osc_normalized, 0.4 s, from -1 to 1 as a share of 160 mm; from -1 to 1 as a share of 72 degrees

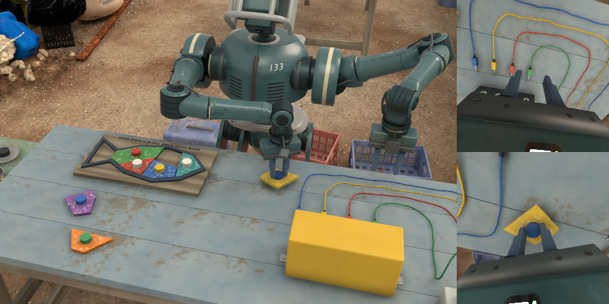R 319 120 41, 0 1 -100, 50 -87 -1, 28. L 379 410 166, 0 0 -100, 0 100 0, 44. Base. Camera 1480 287 980, -77 -22 -59, -27 96 -1

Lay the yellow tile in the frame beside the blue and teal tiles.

[-0.014, -0.450, 0.268, 0.002, 0.004, -0.199, 1.00, 0.000, 0.000, 0.000, 0.000, 0.000, 0.000, 0.21, 0.000, 0.000, 0.000]
